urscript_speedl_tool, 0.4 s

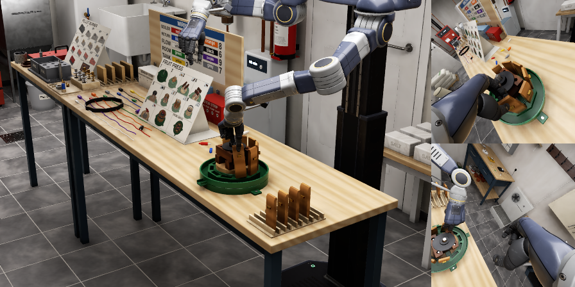R -75 546 2167, 0 100 0, -45 0 -89, 28, tips 15 17 125, 15 77 125, 6 44 74, -10 40 66, -21 39 60. L 68 815 2018, 11 99 1, 22 -2 -98, 7, tips 14 -36 124, 23 -57 125, 6 -57 125, -10 -43 56, -22 -42 51. Base. Camera 979, 0 37 93, 100 1 0

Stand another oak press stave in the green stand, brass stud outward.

speedl(in_tool([0.000, 0.000, 0.000, 0.00, 0.00, 0.00]), a=5) # right
rq_move(181) # right
set_thumb([0.000, 0.000, 0.000]) # right
set_index([0.000, 0.000, 0.000]) # right
set_middle([0.000, 0.000, 0.000]) # right
set_ring([0.000, 0.000, 0.000]) # right
set_little([0.000, 0.000, 0.000]) # right
speedl(in_tool([-0.009, -0.001, 0.004, 0.00, 0.00, 0.00]), a=5) # left
rq_move(255) # left
set_thumb([0.000, 0.000, 0.000]) # left
set_index([0.000, 0.000, 0.000]) # left
set_middle([0.000, 0.000, 0.000]) # left
set_ring([0.000, 0.000, 0.000]) # left
set_little([0.000, 0.000, 0.000]) # left
set_base([0.000, 0.000, 0.000])
